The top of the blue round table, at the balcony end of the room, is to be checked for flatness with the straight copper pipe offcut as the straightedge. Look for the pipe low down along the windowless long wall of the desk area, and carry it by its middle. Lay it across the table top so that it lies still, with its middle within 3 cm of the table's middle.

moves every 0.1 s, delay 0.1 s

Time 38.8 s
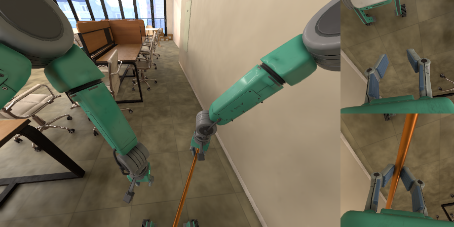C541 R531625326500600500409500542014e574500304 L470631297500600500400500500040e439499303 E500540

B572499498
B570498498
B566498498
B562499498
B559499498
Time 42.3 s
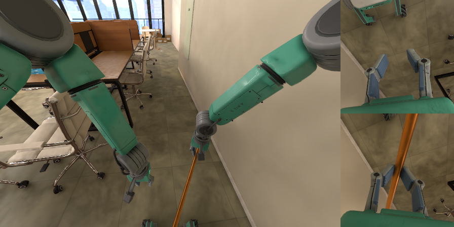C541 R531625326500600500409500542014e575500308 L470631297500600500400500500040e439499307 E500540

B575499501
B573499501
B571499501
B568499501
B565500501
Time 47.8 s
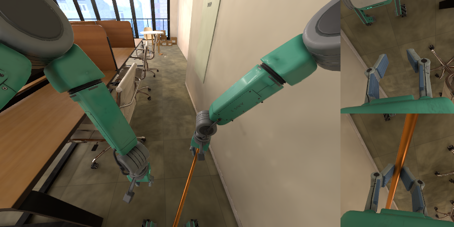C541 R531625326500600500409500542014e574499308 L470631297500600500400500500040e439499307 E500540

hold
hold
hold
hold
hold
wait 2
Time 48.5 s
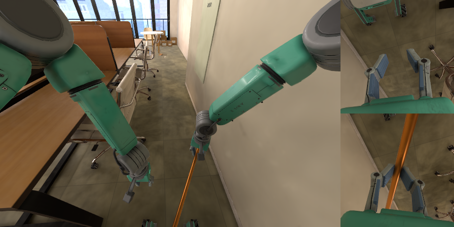C541 R531625326500600500409500542014e575500308 L470631297500600500400500500040e439499307 E500540

hold
B502500500
B506500500
B512500500
B518499500
B524499500
B530499501
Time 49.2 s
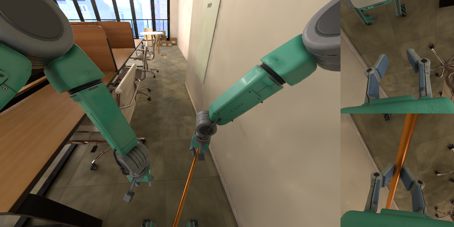C540 R531625327500600501409500542014e575500310 L470631297500600500400500500040e439499309 E500540

B535499501
B540498500
B545498500
B550498501
B554498501
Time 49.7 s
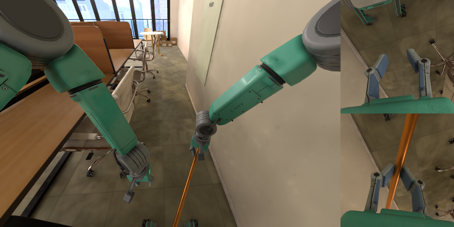C540 R531625327500600500409500542014e575500311 L470631297500600500400500500040e439499311 E500540

B558498501
B562498501
B565498501
B568497501
B571497501
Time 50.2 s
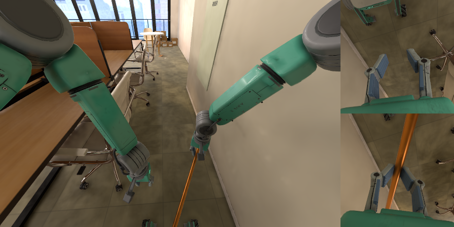C540 R531625326500600500409500542014e575500308 L470631297500600500400500500040e439499307 E500540

B573497501
B574497501
B576497501
B577497501
B577497501
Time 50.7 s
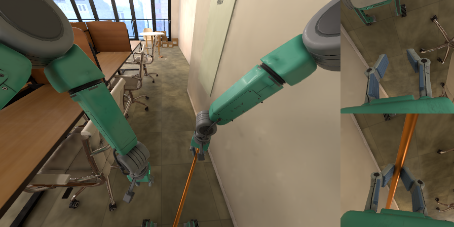C540 R531625326500600500409500542014e575500312 L470631297500600500400500500040e439499312 E500540

B576497501
B576497501
B575497501
B574498501
B572498501
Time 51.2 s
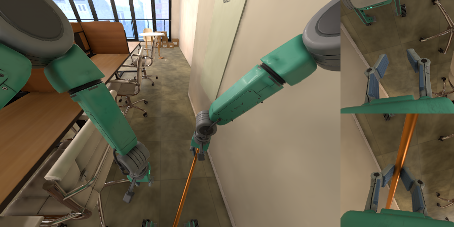C541 R531625326500600500409500542014e574499308 L470631297500600500400500500040e439499307 E500540

B569497501
B566497501
B563497500
B560498500
B556498501
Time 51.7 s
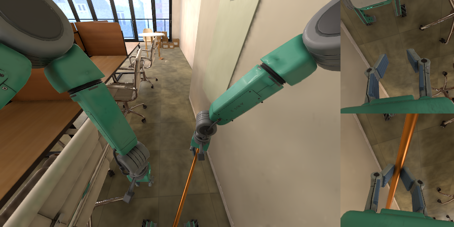C541 R531625326500600500409500542014e575499311 L470631297500600500400500500040e439499310 E500540

B552498501
B547498501
B542499500
B537499500
B532499500
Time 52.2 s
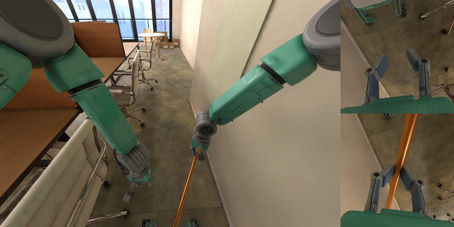C541 R531625326500600500409500542014e574499310 L470631297500600500400500500040e439499309 E500540

B527499501
B521499501
B515499500
B509499500
hold
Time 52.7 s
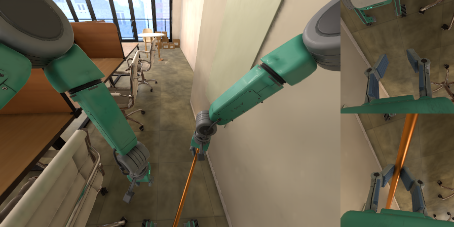C541 R531625326500600500409500542014e575499308 L470631297500600500400500500040e439499307 E500540

B503500500
B507501500
B513500500
B518500501
B523500501
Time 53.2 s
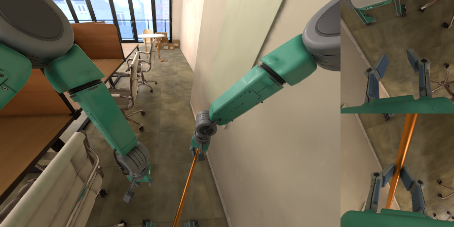C540 R531625326500600501409500542014e575500310 L470631297500600500400500500040e439499309 E500540

B528500501
B533500501
B538500502
B543500502
B547500501
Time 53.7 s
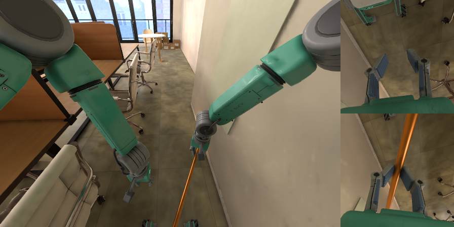C540 R531625326500600500409500542014e575500311 L470631297500600500400500500040e439499310 E500540

B551501501
B555501502
B558501503
B561500502
B565500502
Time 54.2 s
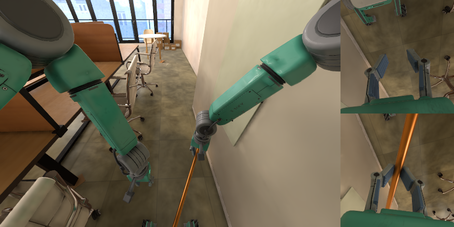C540 R531625326500600500409500542014e575500308 L470631297500600500400500500040e439499307 E500540

B568500502
B570500503
B572501503
B574501503
B575501502
